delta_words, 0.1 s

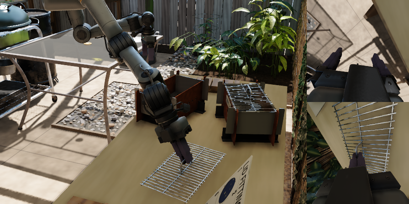R 101 576 881, 43 86 -26, -74 50 45, 5. L -30 545 1883, 0 100 0, 34 0 -94, 94. Base. Camera 661, 0 40 91, 100 0 0

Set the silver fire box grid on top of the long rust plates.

R left 1 up 9 away 8 tipaway 0 close 5 L right 0 B500500500
